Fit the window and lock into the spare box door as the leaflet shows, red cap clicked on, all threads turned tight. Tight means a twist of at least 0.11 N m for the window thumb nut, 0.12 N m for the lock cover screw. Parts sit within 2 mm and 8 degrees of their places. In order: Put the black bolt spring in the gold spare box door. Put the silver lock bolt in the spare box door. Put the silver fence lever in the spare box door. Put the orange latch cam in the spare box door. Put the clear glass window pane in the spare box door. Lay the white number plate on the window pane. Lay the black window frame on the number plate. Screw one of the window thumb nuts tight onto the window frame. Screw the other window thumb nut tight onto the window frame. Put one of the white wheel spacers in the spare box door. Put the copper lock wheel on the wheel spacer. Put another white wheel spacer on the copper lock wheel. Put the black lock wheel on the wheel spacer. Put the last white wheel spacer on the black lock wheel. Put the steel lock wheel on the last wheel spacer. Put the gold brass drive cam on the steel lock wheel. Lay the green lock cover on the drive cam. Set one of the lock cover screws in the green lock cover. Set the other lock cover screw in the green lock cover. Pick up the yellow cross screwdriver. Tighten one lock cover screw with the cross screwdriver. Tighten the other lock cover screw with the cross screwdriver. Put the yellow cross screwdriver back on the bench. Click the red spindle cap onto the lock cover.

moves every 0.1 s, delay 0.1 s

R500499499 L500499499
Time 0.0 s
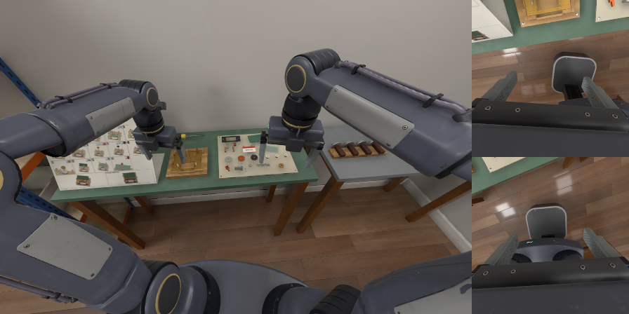C548 R531590327500600500599500485110e570534259 L440612349500600500599500485110e424536274

R500497499 L500496499
R500490499e500491500 L500490499e500491500
R501481498e500482500 L501481499e500482500
R501476498e500476500 L501476499e500476500
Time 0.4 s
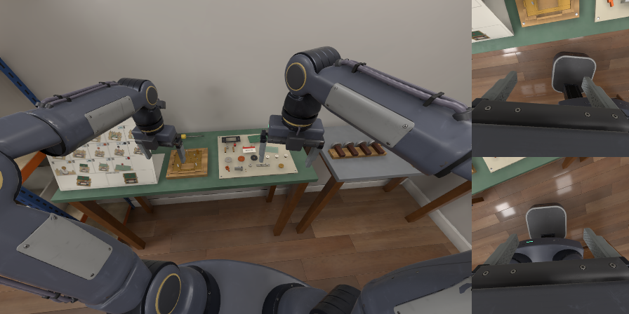C548 R531589327500600500599500485110e570534259 L440611349500600500599500485110e424536274

R501477499e500477500 L500477498e500477500
R500481499e500479501 L500481499e500479501
R500490499e500487500 L500490499e500487501
hold
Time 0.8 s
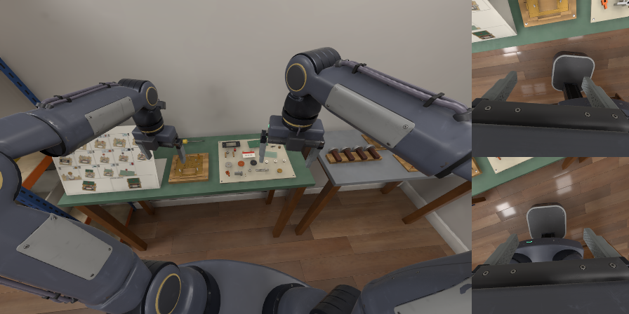C547 R531590327500600500599500485110e570535259 L440612349500600500599500485110e424537274

hold
hold
hold
hold
B504503503
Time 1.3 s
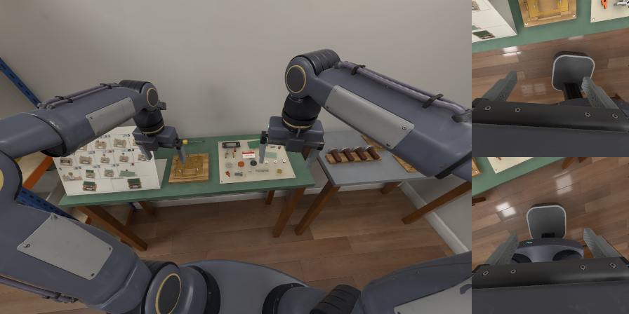C548 R531590327500600500599500485110e570534259 L440612349500600500599500485110e424536275

R500499499 B513508508
B524516515
B534524521
B542530527
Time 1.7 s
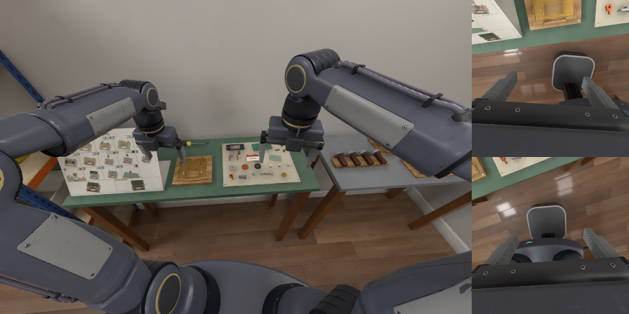C547 R531590327500600500599500485110e569534260 L440612350500600500599500485110e423536276

B548534531
B553537534
B556540536
B555539536
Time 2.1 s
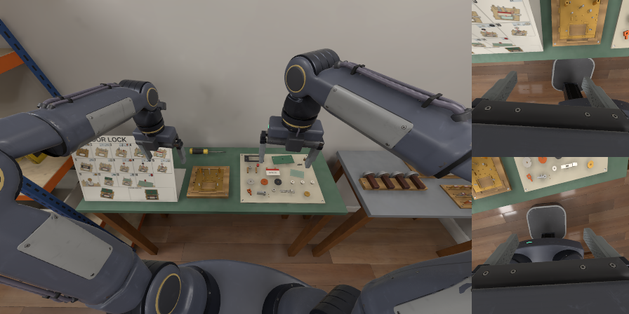C547 R531590327500600500599500485110e571534255 L440612350500600500599500485110e426536273

B552537534
B546532530
B540528526
B531522521
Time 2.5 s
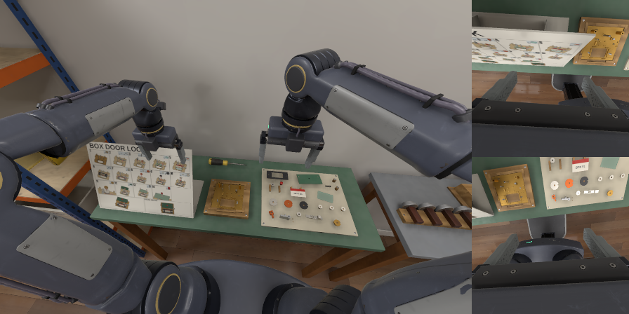C548 R531590326500600500599500485110e570534258 L440612349500600500599500485110e424536274

B521515514
B510507506
hold
L502498498
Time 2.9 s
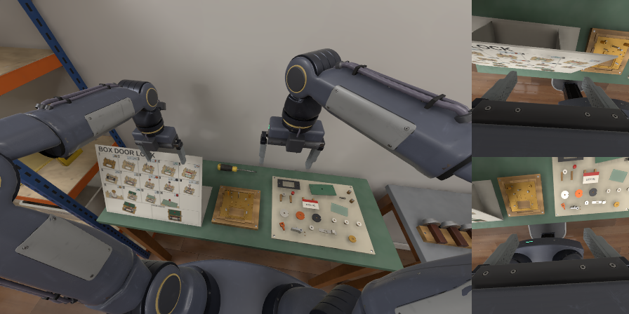C548 R531590326500600500599500485110e571534258 L441612349500600500599500485110e424536273

hold
hold
hold
hold
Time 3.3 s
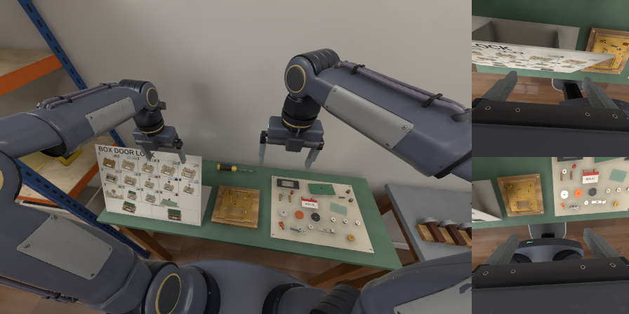C548 R531590327500600500599500485110e570534259 L440612349500600500599500485110e424536274

hold
R507504500500496500460
R515511503500492500460
R528521506500486500460
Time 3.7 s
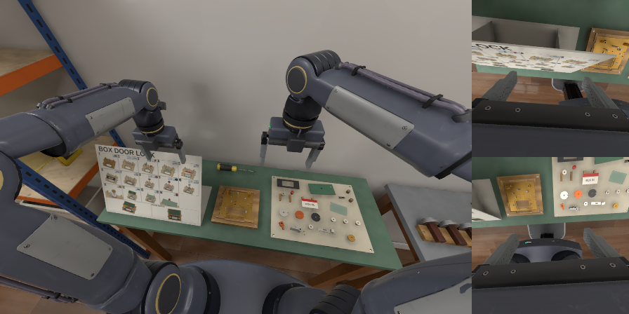C548 R534592328500600500599500490110e571534259 L440612349500600500599500485110e424536275

R537527508500480500500
R544532509500476500460
R546533510501476500460
R545533510501476500460
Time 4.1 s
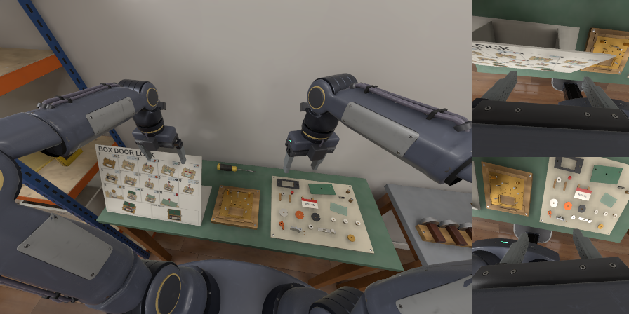C548 R550605332500600500598500521060e575535258 L440612349500600500599500485110e424536274

R545533510500475500460
R546534511500474500473
R546534511501475500500
R546534510501475500500
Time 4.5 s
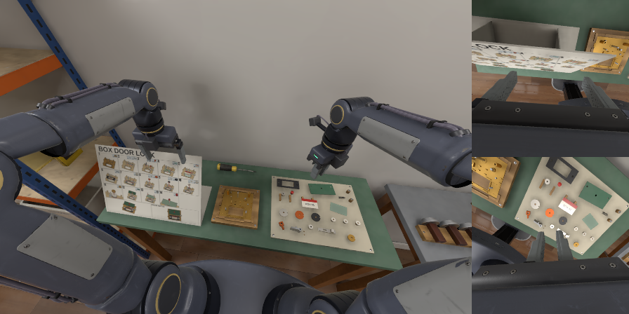C548 R569619336499600500585501553019e578537262 L440612349500600500599500485110e424536274

R546534510500475499500
R545533511500475499500
R545533511501475500500
R545533510501475500500
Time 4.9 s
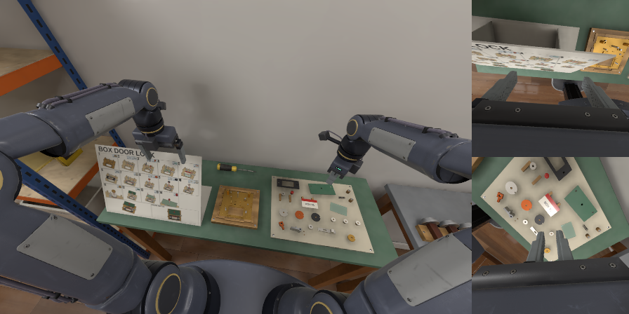C548 R585632340500600499564501577019e581540268 L440612349500600500599500485110e424536274

R545532510501476500500
R544533511500476499500
R544534511500476499500
R541537510501476500500
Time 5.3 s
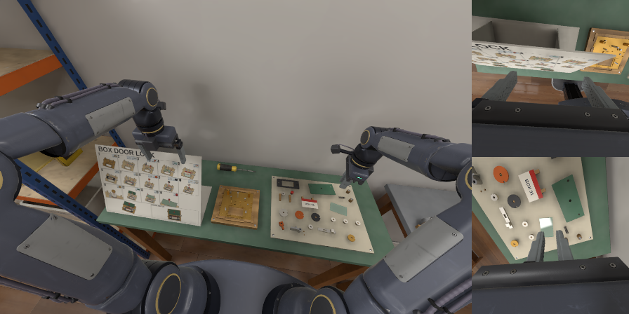C548 R606648345500600499530501595019e590549280 L440612349500600500599500485110e424536274

R536539508501480500500
R527543505501485500500
R516543504501490499500
R507535502
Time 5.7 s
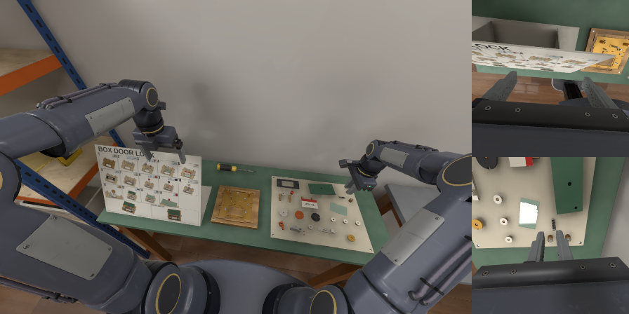C548 R618665348499600500508500600019e598560288 L440612349500600500599500485110e424536274

R502524500500498500500
R500511499
hold
hold
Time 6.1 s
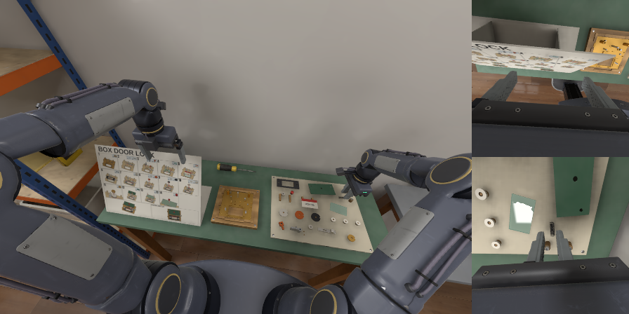C548 R619672348499600500506500600019e600564290 L440612349500600500599500485110e424536274

hold
hold
hold
R499498499
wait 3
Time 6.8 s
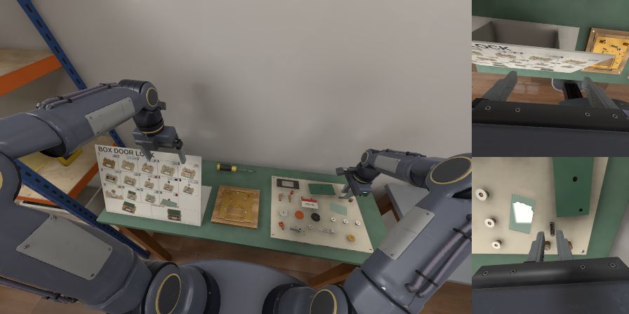C548 R618672348499600500506500600019e600563290 L440612349500600500599500485110e424536274

R501506500500501499500
R502512502
R502517502
R501516500501501500500
R500513499
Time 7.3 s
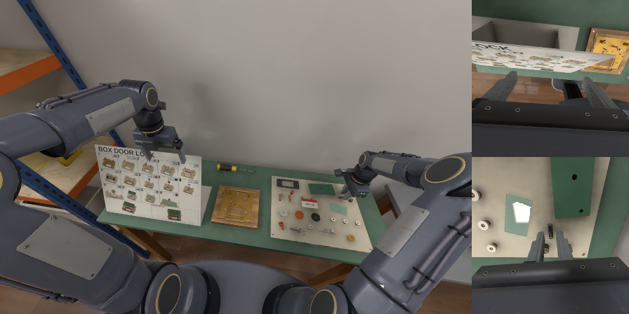C548 R619677349500600500507500600019e601567293 L440612349500600500599500485110e424536274

R500508499
hold
hold
hold
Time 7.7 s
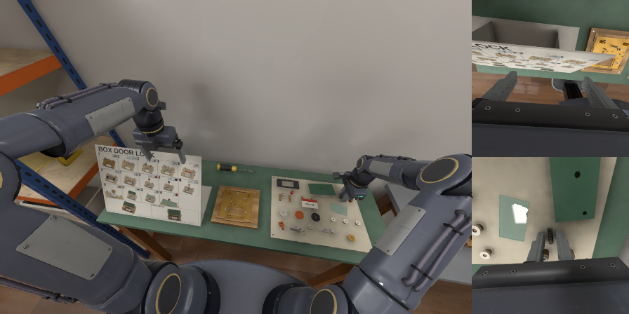C548 R619680349500600500508500600019e601568294 L440612349500600500599500485110e424536274

hold
R499498499
R499497499500500500481
hold
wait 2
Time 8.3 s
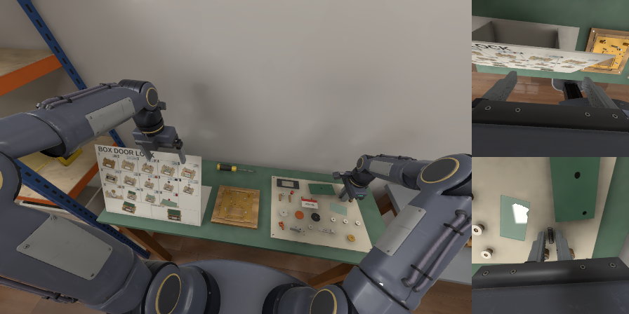C548 R619679349500600500508500600008e601568293 L440612349500600500599500485110e424536274

hold
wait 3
R500491499
R499482499
R496469499
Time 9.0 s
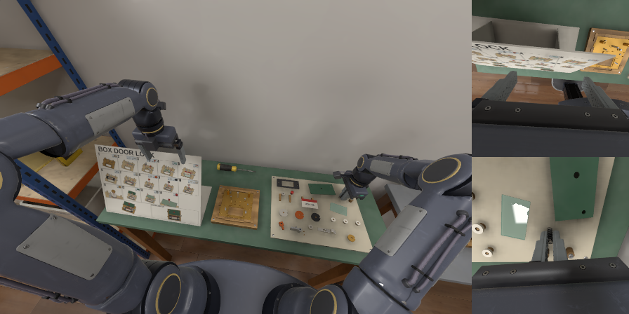C548 R619676349500600500508500600008e600566292 L440612349500600500599500485110e424536274

R491462499
R478464498
R463474497
R452486496499501500500
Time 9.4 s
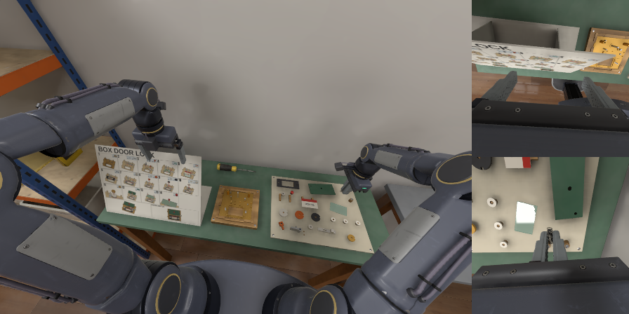C548 R610663348500600500508500600008e595557287 L440612349500600500599500485110e424536274

R447494496
R444499495500501500500
R443500495
R444499495500501500500
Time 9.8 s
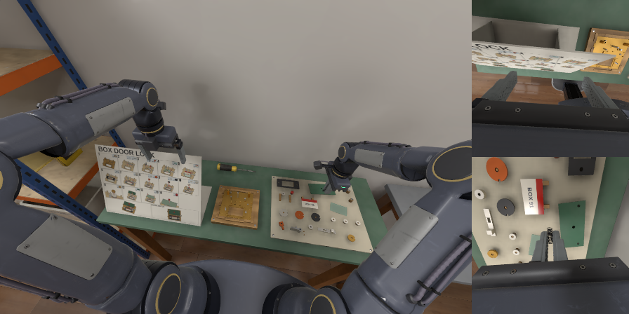C548 R588662347501600500510500600008e587552287 L440612349500600500599500485110e424536274

R445499495500501500500
R444499495
R443500495500501501500
R445500496
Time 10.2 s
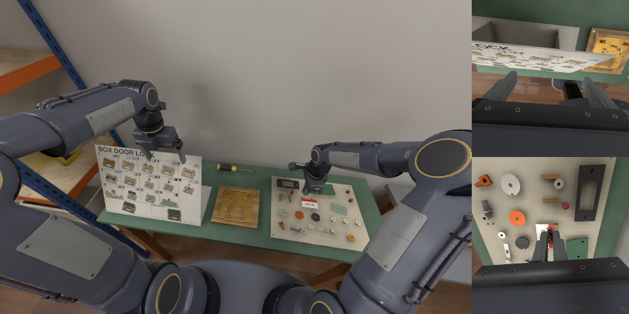C548 R566661346501600500511500599008e578549290 L440612349500600500599500485110e424536274

R444500495500501500500
R445499495500501500500
R444499495e469498510
R445499496500501501500
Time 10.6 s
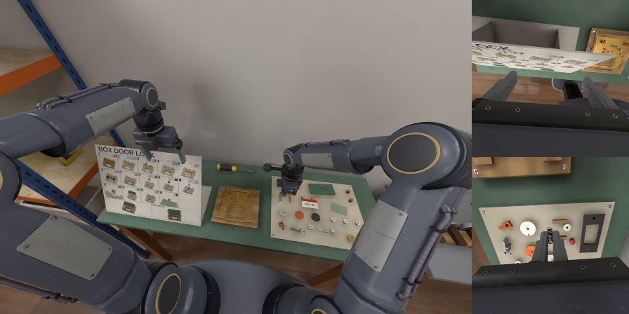C548 R543662344501600500512500599008e567548294 L440612349500600500599500485110e424536274

R444499496500502501500
R445499496
R445500495500501500500
R445500494500501500500
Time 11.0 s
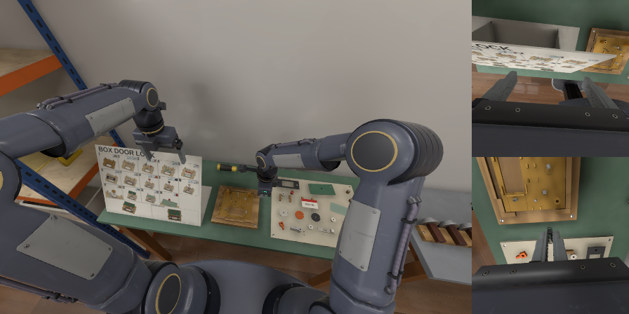C548 R522662343500600500514500599008e558549297 L440612349500600500599500485110e424536274

R448502495
R455511496
R467521497
R481523498
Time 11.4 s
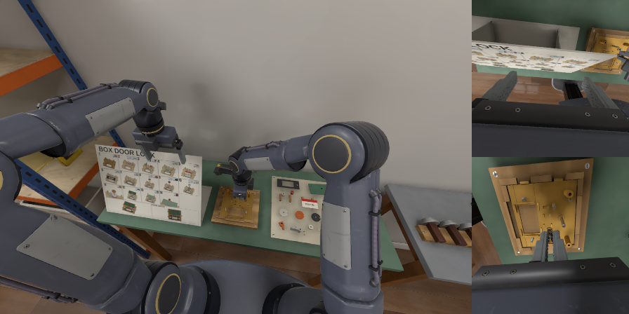C548 R503665342501600500515500599008e544552301 L440612349500600500599500485110e424536274

R492519499
R499511499501501500500
hold
hold
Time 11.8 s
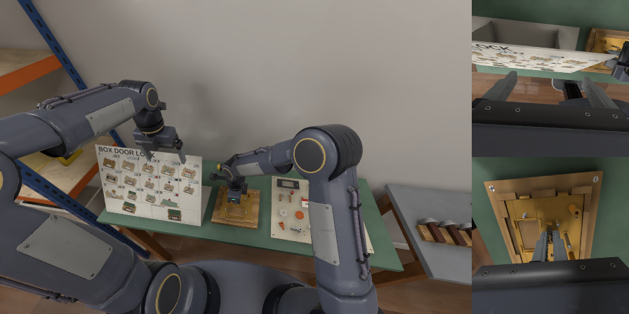C548 R499672342501600500516500599008e538556304 L440612349500600500599500485110e424536274

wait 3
R502499499
R503499499
hold
hold
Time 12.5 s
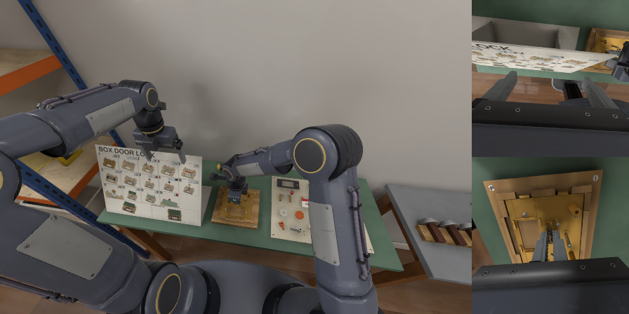C548 R499672342501600500516500599008e538556304 L440612349500600500599500485110e424536274

hold
R500500499500499501500
R500501499500496501500
R500502499500496500500
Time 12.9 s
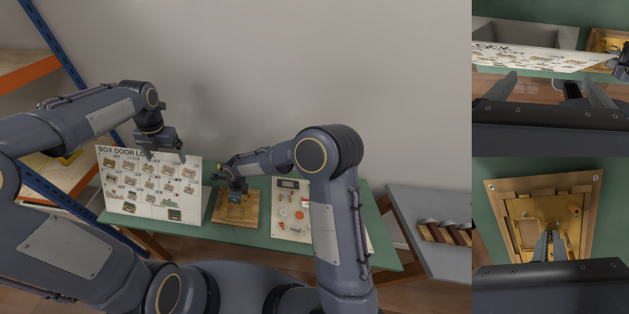C548 R499672342500600500515500599008e538556304 L440612349500600500599500485110e424536274

R500502499
R501502499
R501504499
hold
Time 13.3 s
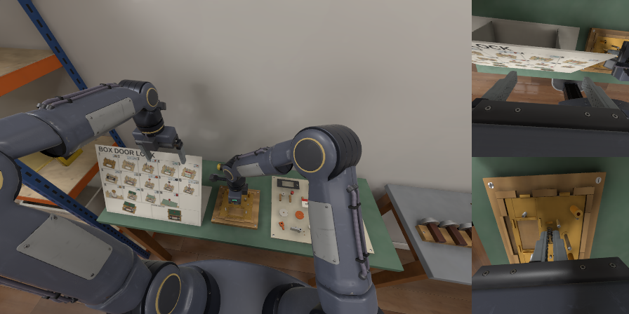C548 R499673342500600500512500599008e538557305 L440612349500600500599500485110e424536274

hold
R501500499
hold
hold
R501500499500500500510
R501500499500500500506
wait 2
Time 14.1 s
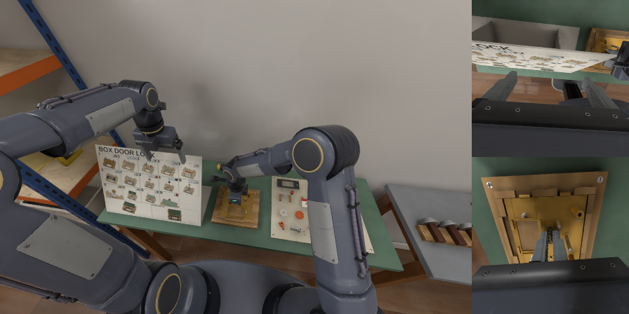C548 R499674342500600500512500599009e538558306 L440612349500600500599500485110e424536274

hold
hold
R501495499
R501488499
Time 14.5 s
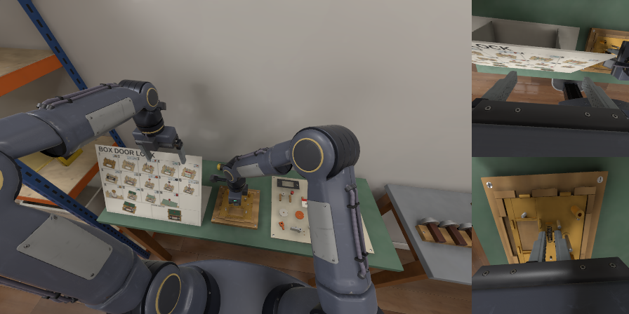C548 R499674342500600500512500599014e538557305 L440612349500600500599500485110e424536274

R502479498500499500500
R504473497500498500500
R515475494500494500507
R530484490500487500500
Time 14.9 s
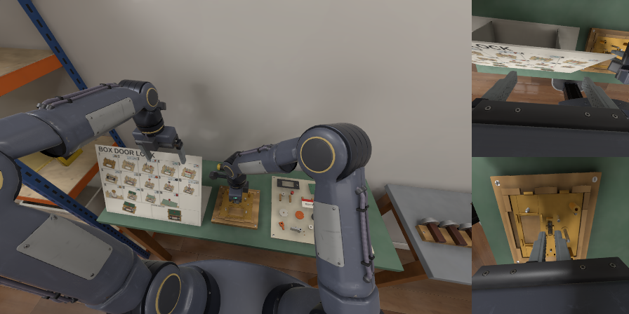C548 R500665341500600500509500600014e543552301 L440612349500600500599500485110e424536274

R543494487500481500500
R550498484500478500500
R554499482500477500500
R554499482500477500500
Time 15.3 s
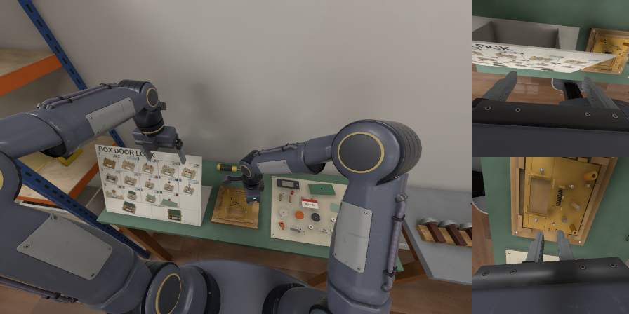C548 R518663336500600500483500599021e558548295 L440612349500600500599500485110e424536274

R555500482500476500500
R555500483500476500500
R554499483500476500500
R555499482499476500500
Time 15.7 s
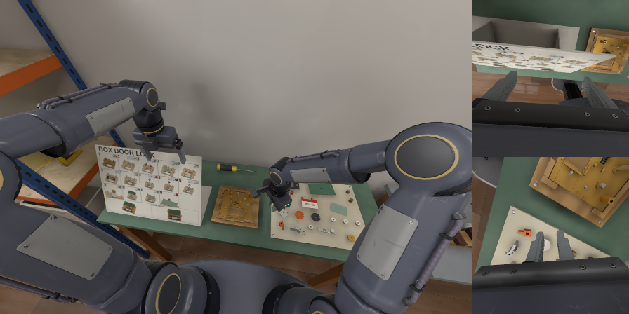C548 R540663329500600501451500587021e575545286 L440612349500600500599500485110e424536274

R553500482499476500500
R554500482500476500500
R553499483500476500500
R554499483500476499500
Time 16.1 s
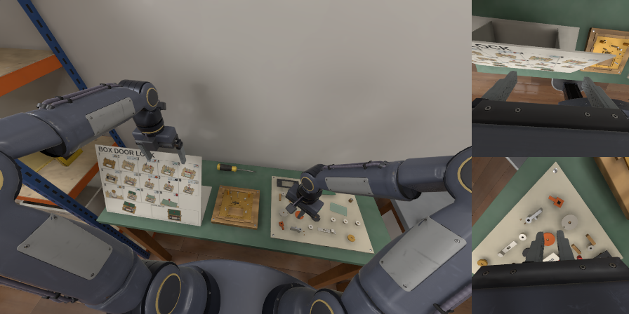C548 R562663322499600500425500566021e586544274 L440612349500600500599500485110e424536274

R553500483500476499500
R553500483500476500500
R550505484500478500500
R543514486500481500500
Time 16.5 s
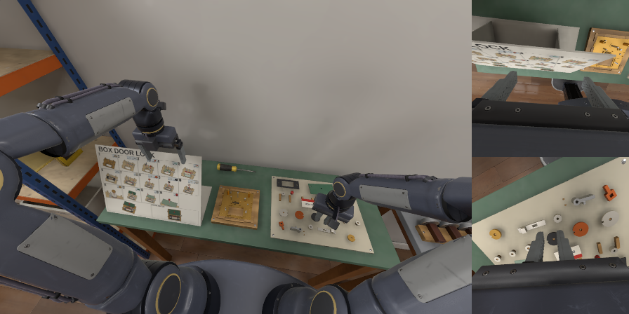C548 R584663315500600500407500537021e593544264 L440612349500600500599500485110e424536275

R529520490500486499500
R515521495
R504515498500497500500
R500507499
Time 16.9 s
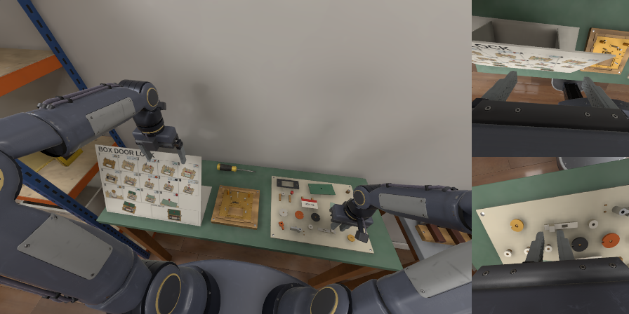C548 R594670312500600500402500522021e597547266 L440612349500600500599500485110e424536275

hold
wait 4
R499499499
hold
hold
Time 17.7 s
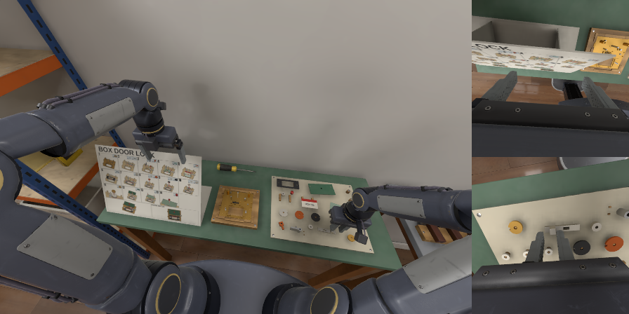C548 R594672312500600500402500521021e598548267 L440612349500600500599500485110e424536275

R499500500
hold
R499501499
R498506499
R496511500
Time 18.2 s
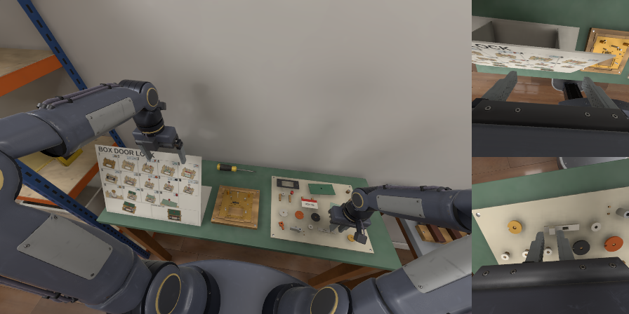C548 R594672312500600500402500521021e598549268 L440612349500600500599500485110e424536275

R496513500e499506514
R498511499e499505512
R499507499
R500502499
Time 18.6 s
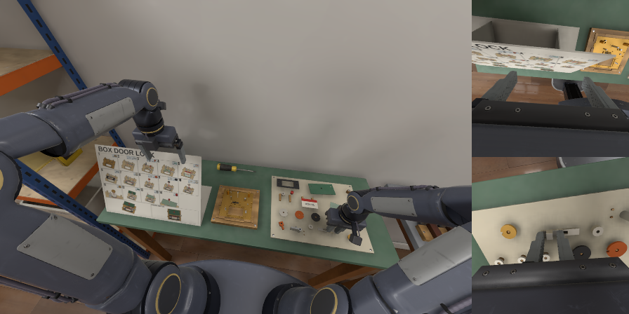C548 R593677312500600500402500521021e598551273 L440612349500600500599500485110e424536274

hold
R500499499501501500479
hold
hold
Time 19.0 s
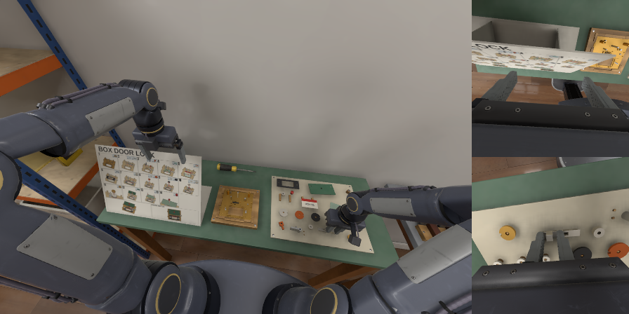C548 R593677312500600500402500522019e598551273 L440612349500600500599500485110e424536274

hold
hold
hold
R500491499
R499481499
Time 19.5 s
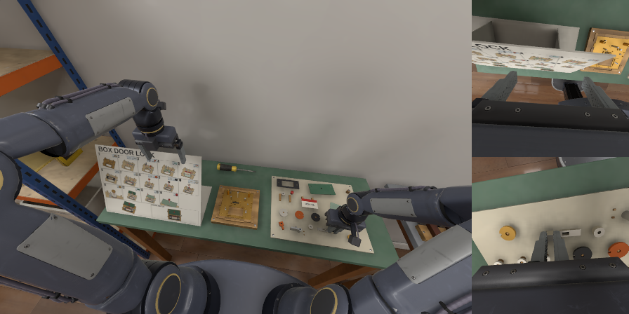C548 R593677312500600500402500522010e598550272 L440612349500600500599500485110e424536274

R497468500500503499500
R492461502500508500500
R483466505500517500500
R474476508499525500500
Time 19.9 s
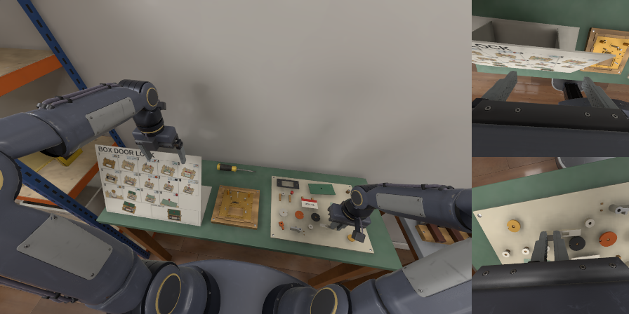C548 R591664313500600501404500529010e592544263 L440612349500600500599500485110e424536275

R468488509499530500500
R468495510500532500500
R467499509500534500500
R467500509500534500500
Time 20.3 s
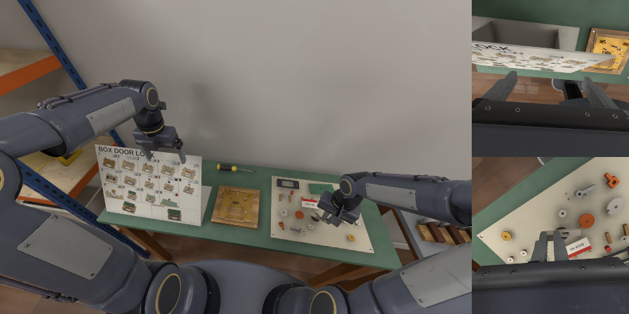C548 R580660316501600500421501562010e589542265 L440612349500600500599500485110e424536275

R467500509501533501500
R468499510501533501500
R467499510500534500500
R467499510500534500500
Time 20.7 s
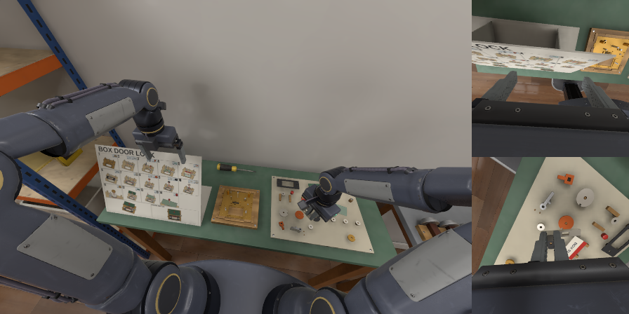C548 R565660321500600500464500593010e582542274 L440612349500600500599500485110e424536274

R467500510500534500500
R467499510500533500500
R467499510500533500500
R468499509500534500500
